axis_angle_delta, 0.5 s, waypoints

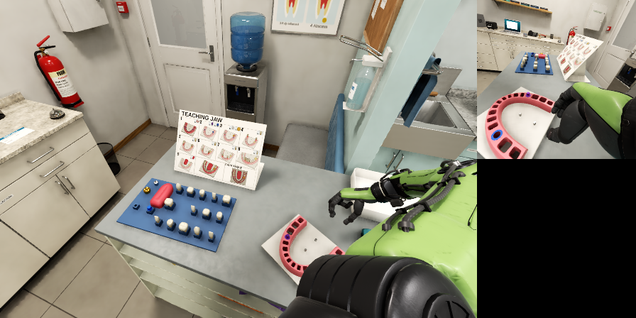R 193 -600 130, -3 38 -92, 99 10 1, 30, tips 15 24 125, 23 69 126, 6 69 125, -10 40 66. Base. Head -42 42. Camera 108 -57 780, 55 -50 -67, -67 -74 0

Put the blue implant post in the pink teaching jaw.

position: 0.4 0.1 0.0; rotation: -0.66 0.73 -0.18 0.2; thumb: -0.1 0.0 0.0; index: 0.0 0.0 0.0; ring: 0.0 0.0 0.0
base: 0.4 0.0 13.5
